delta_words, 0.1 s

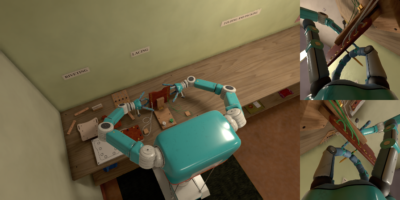R 74 1233 848, -91 14 -39, -13 -99 -5, 0, tips 0 -6 111, 90 0 113, 0 7 112, -90 0 114. L -69 1233 779, 91 15 39, -13 99 -7, 0, tips 0 6 111, 91 0 113, 0 -6 111, -92 0 112. Base. Camera 1379, -4 84 54, 100 5 0

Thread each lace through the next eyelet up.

R right 2 near 6 tipaway 0t500502499i500500500m500497499r500500500 L right 0 open 1t500499499i502500498m500503498r500500500 B500500500
